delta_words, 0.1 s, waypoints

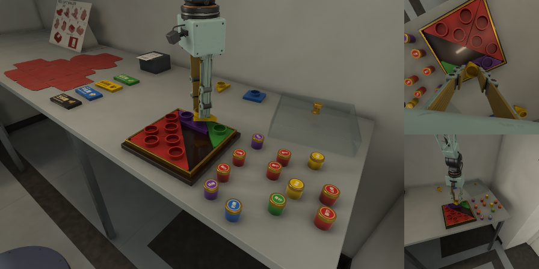R 1 320 606, 2 100 2, -37 -1 93, 40. Base. Camera 1236, 1 57 82, 100 -1 0

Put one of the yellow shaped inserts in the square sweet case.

R left 21 up 1 near 13 tipnear 1 ccw 7 tipleft 1 close 4 B500500500
